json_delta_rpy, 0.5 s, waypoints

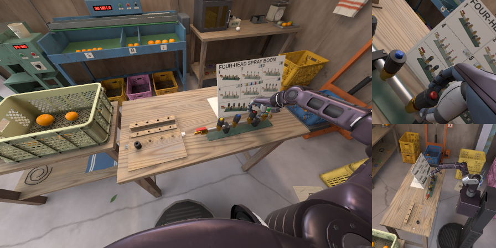R 497 -428 106, -1 0 -100, 95 32 -1, 35, tips 13 15 105, 20 62 105, 5 63 105, -8 34 55, -18 33 49. Base. Head -9 52. Camera 124 -15 571, 61 -10 -79, -16 -99 0

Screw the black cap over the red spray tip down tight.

{"arm": {"position": {"x": 0.3, "y": 2.0, "z": 0.0}, "rotation": {"roll": -0.3, "pitch": -0.6, "yaw": 43.9}, "grip": 0.28, "thumb": {"thumb_x": 0.1, "thumb_y": 8.2, "thumb_z": 0.0}, "index": {"index_x": 0.0, "index_y": -4.0, "index_z": 0.0}, "middle": {"middle_x": 0.0, "middle_y": -7.6, "middle_z": 0.0}, "ring": {"ring_x": 0.0, "ring_y": 0.0, "ring_z": -0.6}, "little": {"little_x": 0.1, "little_y": 0.0, "little_z": 0.1}}, "base": {"forward": -0.2, "left": 0.1, "turn_left": 0.0}}
